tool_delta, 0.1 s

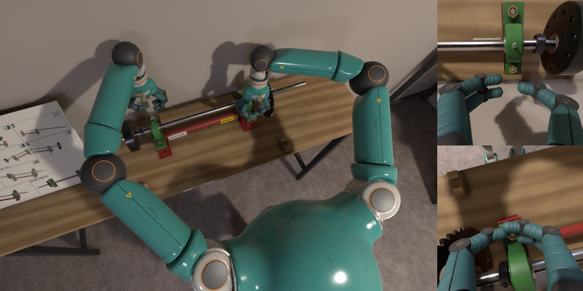R 131 752 465, 0 97 -24, -99 -4 -16, 1, tips 0 -11 129, 12 -3 126, -12 17 131. L -225 695 461, 0 100 1, -96 1 -28, 22, tips 0 20 129, 12 -19 131, -12 -18 130. Base. Camera 841, 1 91 42, 100 -1 0

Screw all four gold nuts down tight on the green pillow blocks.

R500503500496500517499t500517487i500495496m500481490 L500500500500500500501t500500500i500501500m500500500 B500500500
